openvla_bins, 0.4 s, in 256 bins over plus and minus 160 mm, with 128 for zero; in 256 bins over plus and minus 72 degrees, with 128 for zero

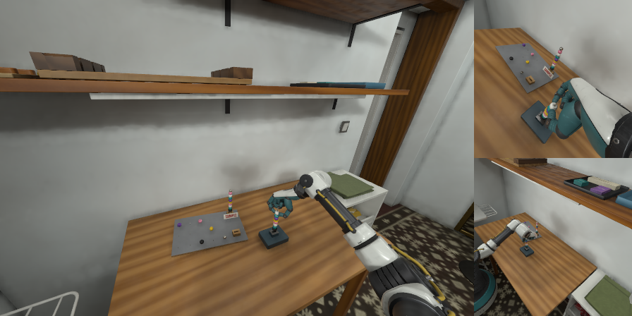R 165 237 688, -21 95 22, -71 -30 64, 5, tips 17 32 106, 18 61 108, 6 44 68, -10 42 60, -21 40 54. Base. Camera 628, 3 -92 -40

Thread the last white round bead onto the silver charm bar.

128 128 128 128 128 128 40 127 122 129 127 136 128 128 128 128 128 128 129 128 128 129 128 128 128
